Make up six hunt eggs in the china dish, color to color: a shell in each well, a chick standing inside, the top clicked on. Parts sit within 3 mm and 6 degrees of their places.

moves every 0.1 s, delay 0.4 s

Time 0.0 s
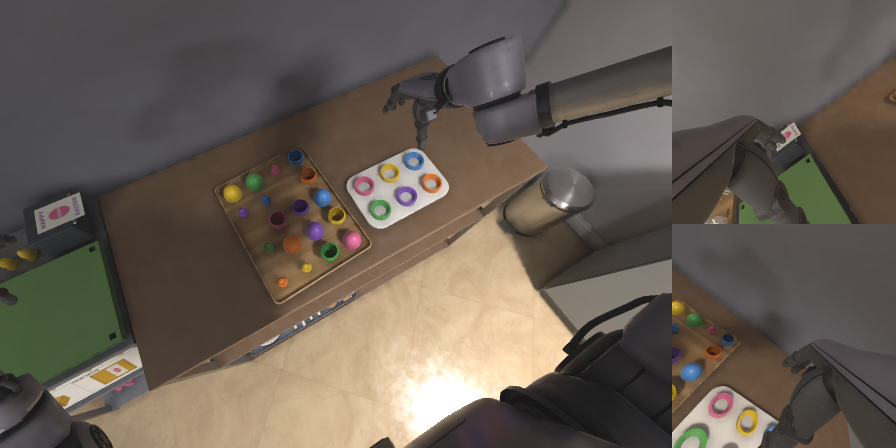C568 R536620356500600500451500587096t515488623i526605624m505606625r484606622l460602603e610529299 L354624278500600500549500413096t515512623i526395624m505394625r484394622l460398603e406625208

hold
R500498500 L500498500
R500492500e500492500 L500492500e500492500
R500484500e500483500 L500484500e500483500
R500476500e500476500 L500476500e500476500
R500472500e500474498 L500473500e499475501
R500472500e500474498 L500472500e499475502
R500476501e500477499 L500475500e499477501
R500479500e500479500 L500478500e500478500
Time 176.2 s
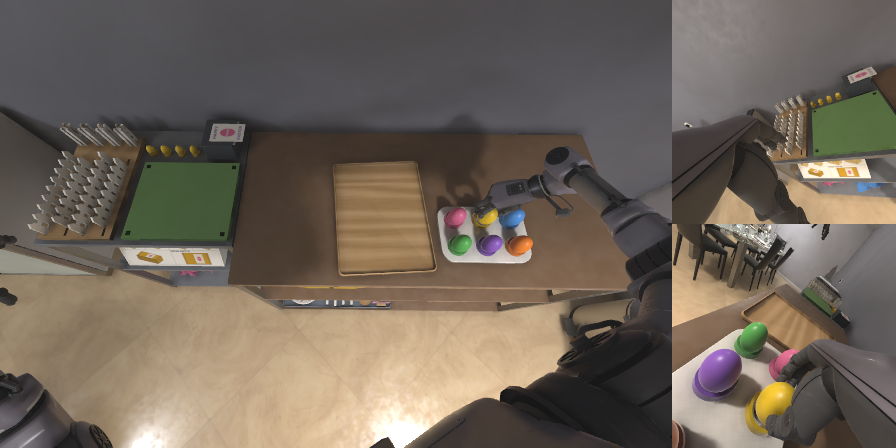C568 R618690339500600500400500501040t515518624i523572626m505573625r488543556l472541551e632601274 L355617277500600500549500413096t515512623i526395624m505394625r484394622l460398603e407618206

Rm500501500
Ri500501500
R500501500t500499500i500501500m500501500
Rt500498500i500502500m500502500
Rt500494500i501507500m500507500r500499502l500499502
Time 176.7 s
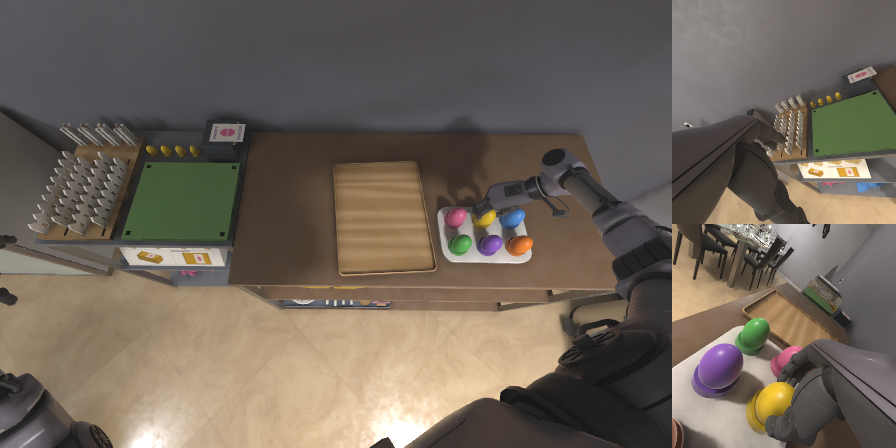C568 R618692340500600500400500501043t515516624i523573626m505574625r488543556l472541551e630604275 L355617277500600500549500413096t515512623i526395624m505394625r484394622l460398603e407618206

Rt500492500i501512500m500509500r500499505l501498505
Rt500495500i501508500m500506500r500497506l501498506
Rt500499500i500503500r500498506l500498505
Ri500499500r500499505l500499503
Rl500500502
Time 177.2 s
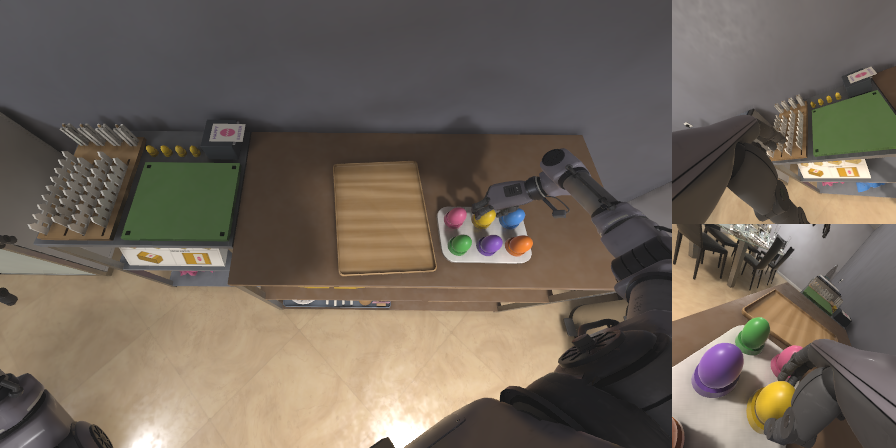C568 R618693340500600500400500501052t515512624i523579626m505579625r488542557l472540552e630604275 L355617277500600500549500413096t515512623i526395624m505394625r484394622l460398603e407618206

hold
Rr500500501l500500501
hold
hold
R500490500
R501477500
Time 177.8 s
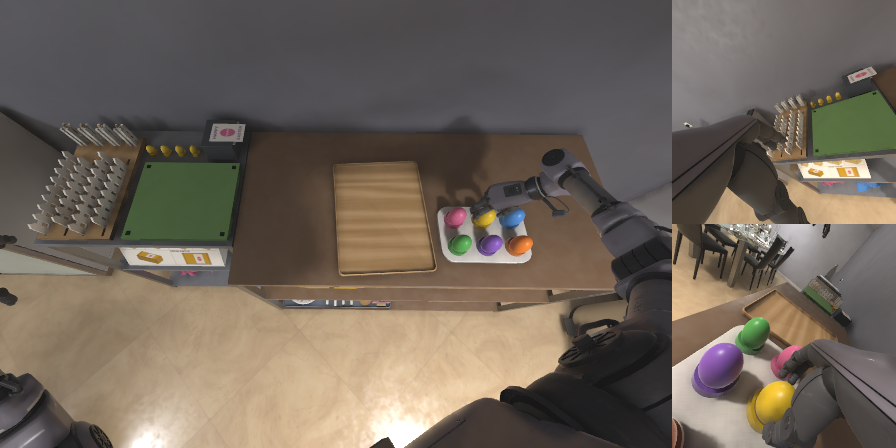C568 R618693340500600500400500501059t515510624i524584626m505583625r489540566l473538559e629604275 L355617277500600500549500413096t515512623i526395624m505394625r484394622l460398603e407618206

R502462501
R501453500
R500456500
R499468500
R498483500
hold
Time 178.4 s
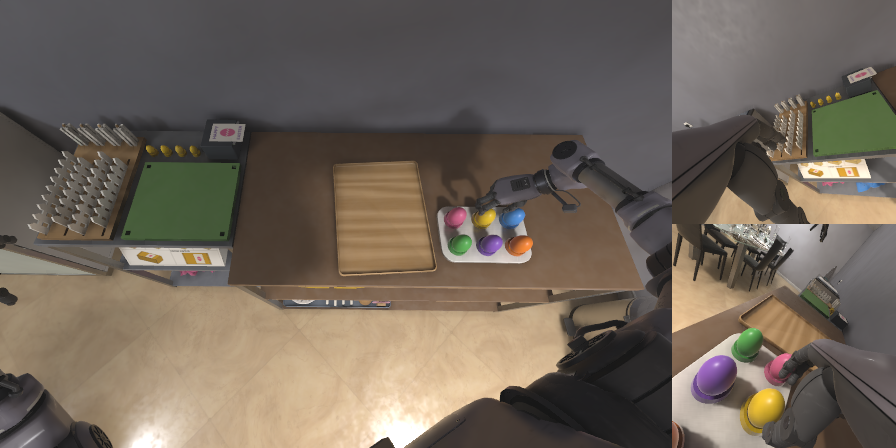C568 R619682340500600500400500501059t515510624i524584626m505583625r489540566l473538559e635595275 L355617277500600500549500413096t515512623i526395624m505394625r484394622l460398603e407618206

hold
hold
hold
hold
hold
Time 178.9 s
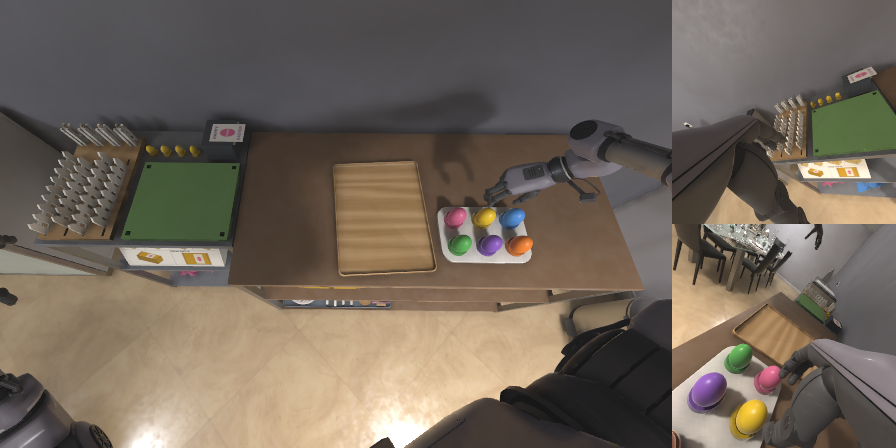C568 R618671340500600500400500501059t515510624i524584626m505583625r489540566l473538559e638571281 L355617277500600500549500413096t515512623i526395624m505394625r484394622l460398603e407618206

hold
hold
hold
hold
hold
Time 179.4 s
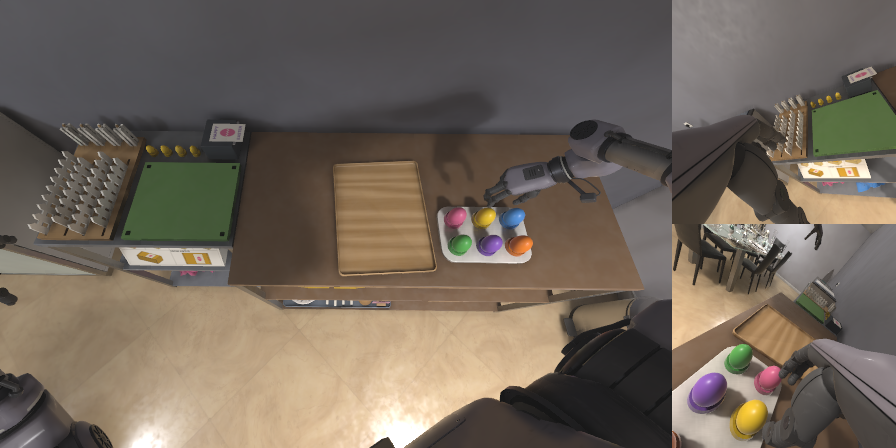C568 R618671340500600500400500501059t515510624i524584626m505583625r489540566l473538559e638572281 L355617277500600500549500413096t515512623i526395624m505394625r484394622l460398603e407618206

hold
hold
